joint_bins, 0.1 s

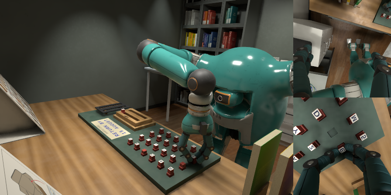R joints 127 37 -92 85 -73 78 115, 506 19 40, -6 1 -100, -74 67 5, 10, tips 0 -14 146, 12 13 147, -12 13 147. L joints 150 97 -72 118 -46 115 -25, 329 277 322, 0 -1 -100, -1 -100 1, 126, tips 0 75 145, 12 -74 147, -12 -74 147. Torso joints 365. Base. Camera 1002 219 376, -75 -60 -29, -63 77 4

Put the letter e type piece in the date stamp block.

128 128 128 128 128 128 128 8 128 128 127 128 128 127 128 128 127 128 128 128 128 128 128 128 255 128 128 128 128 128 128 128 128 128 128 128 128 128
